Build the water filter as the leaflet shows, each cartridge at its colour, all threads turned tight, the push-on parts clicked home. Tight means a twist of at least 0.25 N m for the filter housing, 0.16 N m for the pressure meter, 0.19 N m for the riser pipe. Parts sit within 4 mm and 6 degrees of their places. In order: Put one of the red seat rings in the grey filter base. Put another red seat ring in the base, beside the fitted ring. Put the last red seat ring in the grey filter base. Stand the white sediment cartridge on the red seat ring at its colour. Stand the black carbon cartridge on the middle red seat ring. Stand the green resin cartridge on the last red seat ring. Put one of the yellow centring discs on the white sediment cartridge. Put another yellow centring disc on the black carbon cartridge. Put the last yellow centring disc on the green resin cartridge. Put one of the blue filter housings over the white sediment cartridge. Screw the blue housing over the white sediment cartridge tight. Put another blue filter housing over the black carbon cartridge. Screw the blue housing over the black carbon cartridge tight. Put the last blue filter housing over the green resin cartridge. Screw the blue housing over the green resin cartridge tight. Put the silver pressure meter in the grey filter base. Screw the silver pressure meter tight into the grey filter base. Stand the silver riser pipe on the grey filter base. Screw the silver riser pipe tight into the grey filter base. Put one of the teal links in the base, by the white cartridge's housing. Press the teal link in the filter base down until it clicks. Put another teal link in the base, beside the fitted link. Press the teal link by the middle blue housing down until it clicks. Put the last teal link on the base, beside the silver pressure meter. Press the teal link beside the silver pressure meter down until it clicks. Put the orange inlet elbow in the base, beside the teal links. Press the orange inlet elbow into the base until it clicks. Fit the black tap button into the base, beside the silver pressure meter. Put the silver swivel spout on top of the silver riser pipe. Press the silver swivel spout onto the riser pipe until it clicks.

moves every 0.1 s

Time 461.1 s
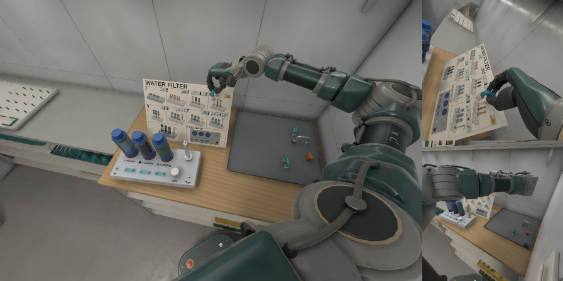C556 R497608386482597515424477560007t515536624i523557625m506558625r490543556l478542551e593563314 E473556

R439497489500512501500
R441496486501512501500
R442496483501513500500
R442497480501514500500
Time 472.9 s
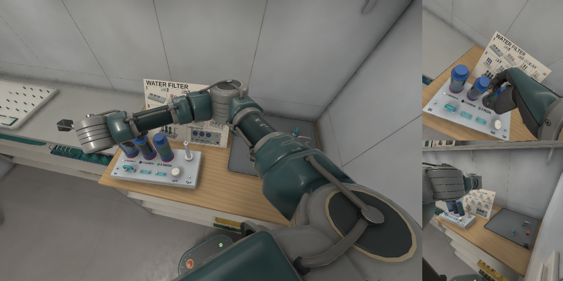C555 R429621333488599504515498599023t515528624i524565625m507566625r490540566l478539559e514574333 E473556

R559500516503509508500e564504509
R559504516503513508500e561507503
R558507516503516508500e558508498
R557509516502518508500e555508494
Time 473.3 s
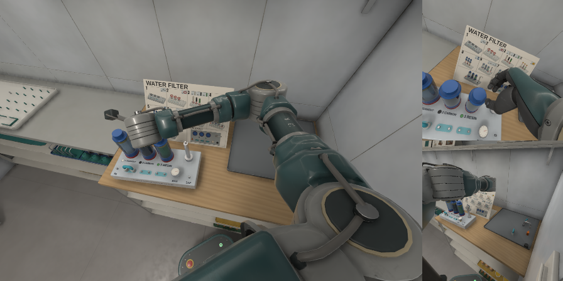C556 R452622340477597510529497596023t515528624i524565625m507566625r490540566l478539560e538577335 E473556

R557510516502519508500e554505491
R556510516502520508500e552503489
R556510515503521507500e548501487
R556510515502522506500e545502484
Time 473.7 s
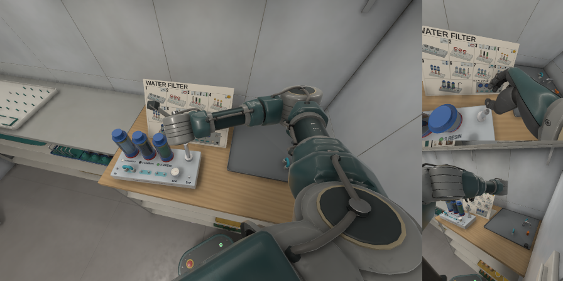C556 R477626349470593521557500582023t515528624i524565625m507566625r490540566l478539560e558578331 E473556

R556510515502523506500e543503481
R556511515501524505500
R556511514500524504500
R556510515499525503500
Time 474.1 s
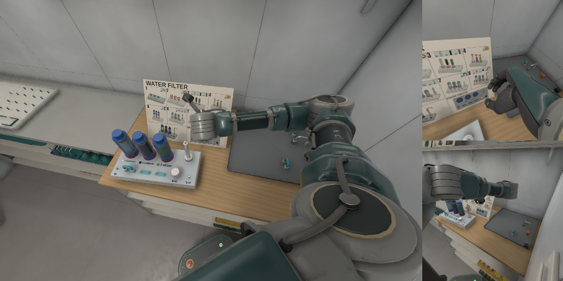C555 R500631357471590532580504560023t515528624i524565625m507566625r490540566l478539560e574579324 E473556

R556510515499525503500
R555510514498525502500e526487487
R555509514497524501500
R555508514497524500500
